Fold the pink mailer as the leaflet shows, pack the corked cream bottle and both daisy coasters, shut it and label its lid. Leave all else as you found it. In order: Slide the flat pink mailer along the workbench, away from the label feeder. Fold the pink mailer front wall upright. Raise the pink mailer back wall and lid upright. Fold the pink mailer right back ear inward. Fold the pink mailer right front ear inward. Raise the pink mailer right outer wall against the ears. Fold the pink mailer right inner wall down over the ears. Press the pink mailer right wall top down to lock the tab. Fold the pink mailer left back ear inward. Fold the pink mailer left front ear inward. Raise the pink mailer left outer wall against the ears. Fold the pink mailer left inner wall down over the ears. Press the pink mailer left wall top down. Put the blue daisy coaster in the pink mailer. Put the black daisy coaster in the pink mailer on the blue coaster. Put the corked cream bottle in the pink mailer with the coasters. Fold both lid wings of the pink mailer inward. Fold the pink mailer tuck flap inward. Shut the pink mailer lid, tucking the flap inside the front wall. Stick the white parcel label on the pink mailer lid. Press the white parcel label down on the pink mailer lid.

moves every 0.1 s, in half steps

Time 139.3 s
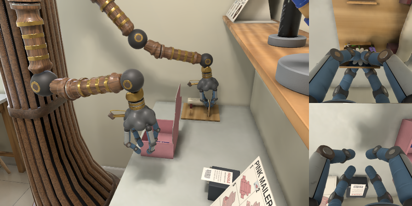C524 R489640459512599505581488557040t500470679i529500679m500530679r470500679e385584495 L584661608514599498441510580007t500513679i513501677m499487679r486498679e475558602

L492442496e483510481
L490426494i493496496r512504493e479512477
L486428491e481510483
L484442491
L488468495
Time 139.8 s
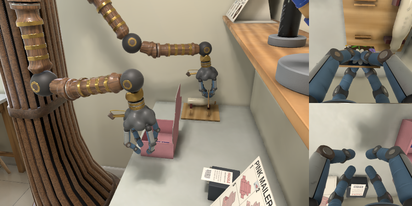C524 R489640459512599505581488557040t500470679i529500679m500530679r470500679e385584495 L581644606514599498442510581007t500513679i514501677m499487679r486498678e468563597

Lr511505494
hold
hold
L470494495498492502500
L439492489496484502500i493495496m503512493r511506494
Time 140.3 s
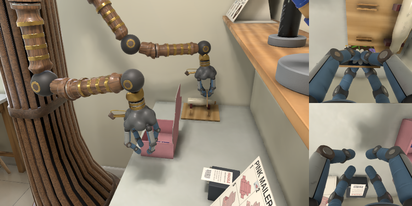C524 R489640459512599505581488557040t500470679i529500679m500530679r470500679e385584495 L577643605513599498438510578007t500513679i514501677m499487679r486498678e465564596

L415494484494478502500
L399492483494472504500
L393492483492470504500
L393494481492470504500
L393494481492470506500
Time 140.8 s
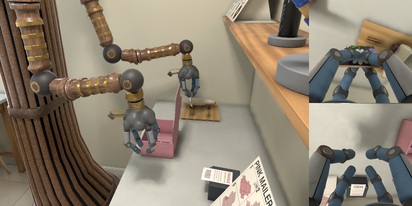C524 R489640459512599505581488557040t500470679i529500679m500530679r470500679e385584495 L549641599512599495419512558007t500513679i514501677m499487679r486499678e440577599

L397494477492468506500t499491495i493494496r511507494
L405496474492466506500
L415496470492466508500
L424498468494464508500
L432500467494464506500
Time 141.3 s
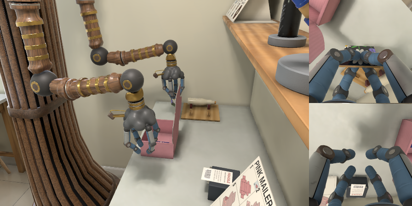C524 R489640459512599505581488557040t500470679i529500679m500530679r470500679e385584495 L528640592509599494405511531007t500514679i514501677m499487679r486499678e419583611

L440500465494466506500
L444498463494466506500
L448498460494464508500t499491495i493493496r511508494
L454500456494464508500
L460500448494466508500
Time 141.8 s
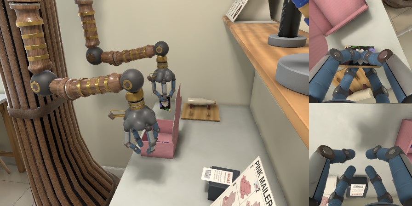C524 R489640459512599505581488557040t500470679i529500679m500530679r470500679e385584495 L512640579506599492400505493007t500514679i514501677m499487679r486499679e410584618

L463498442494466508500
L473498431492466510500
L480498421488468511500
L488498412488470511500t499491495m504512494
L492500408489470513500
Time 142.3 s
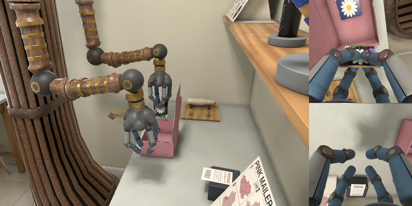C524 R489640459512599505581488557040t500470679i529500679m500530679r470500679e385584495 L506640557500599484408494462007t500514679i514501678m499487679r486499679e412584614

L494504404487470513500
L495512402485472513500
L496532408484480509500
L496552418482488507500
L499566426482496505500t499491495m505512493
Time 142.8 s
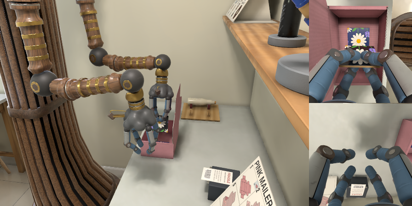C524 R489640459512599505581488557040t500470679i529500679m500530679r470500679e385584495 L505649531493595471418478447007t500514679i514501678m499487679r486499679e419583605

L501572436482500501500t499491495
L502566458486500499500t499491495e507496478
L499556482t499491495
L498540494496500498500t499491495
L500526504t499493496i495496497m504509495r509504495
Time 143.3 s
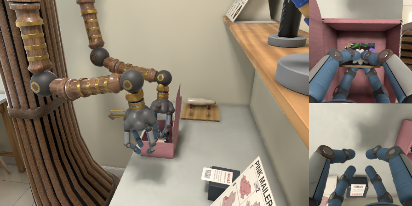C524 R489640459512599505581488557040t500470679i529500679m500530679r470500679e385584495 L506664522493593463419473448007t500514679i514501678m499487679r486499679e421582599

L498512504t500498498i498498499m501503498r503502498
Lt500501500i501500500m500499500r499500500
Lt500501500i501500500m500499500
Lt500502500i502499500m501498500r498501500
Lt500502500i503499500m501498500r498501500
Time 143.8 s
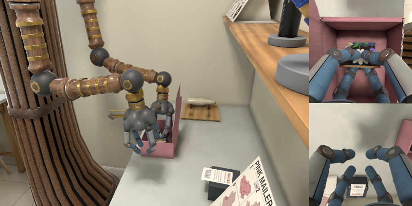C524 R489640459512599505581488557040t500470679i529500679m500530679r470500679e385584495 L505665522493593463419473449012t500516679i516502678m498485679r484498679e421582600

Lt500506500i507499500m501493500r494501500
Lt500513500i514499501m501486500r487501500
Lt500516500i517499501m501484500r484501500
Lt500511500i512499501r488501500
Li505499501
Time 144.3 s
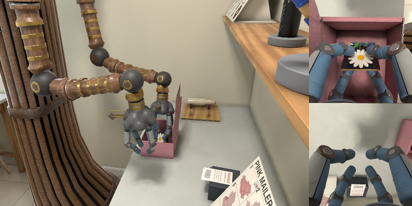C524 R489640459512599505581488557040t500470679i529500679m500530679r470500679e385584495 L505665522493593463418473449044t500532679i532500678m500469679r469500679e421582600

hold
hold
hold
hold
L500500502
L500504508
